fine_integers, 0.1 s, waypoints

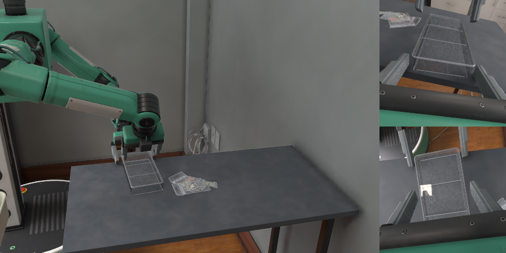R 400 -549 827, 0 49 -87, 100 0 0, 89. L 395 -465 764, 1 -97 -24, -100 -1 0, 110. Camera 232 -1519 1372, 29 86 -42, 95 -30 2
39998,-54934,82706,-19289,-19400,-5109,8907,39473,-46514,76392,13908,-13841,10873,10967

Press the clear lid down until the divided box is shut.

39808,-55724,84936,-19341,-19343,-5012,11000,39527,-45979,76510,13848,-13774,10966,10967
